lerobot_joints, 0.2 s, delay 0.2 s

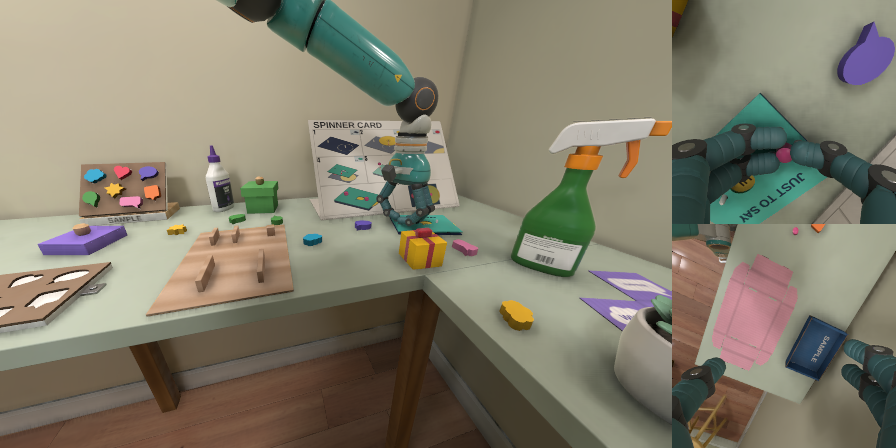R joints 116 111 -60 119 119 -107 39, 364 -376 305, 0 0 -100, 100 3 0, 100, tips 0 -59 146, 12 58 146, -12 58 147. L joints 115 71 -110 87 -76 61 127, 562 316 10, 0 0 -100, -3 100 0, 5, tips 0 13 129, 12 -6 129, -12 -11 131. Torso joints 379. Base. Head 49 23. Camera 156 69 198, 61 69 -39, 75 -66 0
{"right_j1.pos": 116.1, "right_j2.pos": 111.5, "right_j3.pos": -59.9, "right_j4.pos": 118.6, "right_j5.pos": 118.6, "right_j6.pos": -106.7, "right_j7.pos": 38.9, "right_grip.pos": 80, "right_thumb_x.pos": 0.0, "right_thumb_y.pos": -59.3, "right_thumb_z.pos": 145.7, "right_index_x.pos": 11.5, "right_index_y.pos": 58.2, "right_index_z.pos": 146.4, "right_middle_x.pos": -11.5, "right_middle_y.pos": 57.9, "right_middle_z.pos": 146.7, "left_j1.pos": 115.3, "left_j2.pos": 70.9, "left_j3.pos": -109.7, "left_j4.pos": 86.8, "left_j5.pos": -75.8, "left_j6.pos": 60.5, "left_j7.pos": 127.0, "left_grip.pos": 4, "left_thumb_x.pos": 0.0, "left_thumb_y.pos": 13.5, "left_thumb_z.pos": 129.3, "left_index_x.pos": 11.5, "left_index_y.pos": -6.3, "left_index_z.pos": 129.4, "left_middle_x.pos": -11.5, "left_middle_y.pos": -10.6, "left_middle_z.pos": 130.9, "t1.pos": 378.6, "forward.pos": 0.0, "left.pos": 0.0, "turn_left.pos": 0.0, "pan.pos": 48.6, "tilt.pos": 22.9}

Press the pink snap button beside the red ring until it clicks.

{"right_j1.pos": 116.1, "right_j2.pos": 111.5, "right_j3.pos": -59.9, "right_j4.pos": 118.6, "right_j5.pos": 118.6, "right_j6.pos": -106.7, "right_j7.pos": 38.9, "right_grip.pos": 80, "right_thumb_x.pos": 0.0, "right_thumb_y.pos": -59.2, "right_thumb_z.pos": 145.7, "right_index_x.pos": 11.5, "right_index_y.pos": 58.6, "right_index_z.pos": 146.3, "right_middle_x.pos": -11.5, "right_middle_y.pos": 58.2, "right_middle_z.pos": 146.6, "left_j1.pos": 115.8, "left_j2.pos": 71.3, "left_j3.pos": -109.6, "left_j4.pos": 87.2, "left_j5.pos": -75.6, "left_j6.pos": 61.1, "left_j7.pos": 127.0, "left_grip.pos": 0, "left_thumb_x.pos": 0.0, "left_thumb_y.pos": 7.5, "left_thumb_z.pos": 126.3, "left_index_x.pos": 11.5, "left_index_y.pos": -4.9, "left_index_z.pos": 128.3, "left_middle_x.pos": -11.5, "left_middle_y.pos": -4.6, "left_middle_z.pos": 127.9, "t1.pos": 378.5, "forward.pos": 0.0, "left.pos": 0.0, "turn_left.pos": 0.0, "pan.pos": 48.6, "tilt.pos": 22.9}
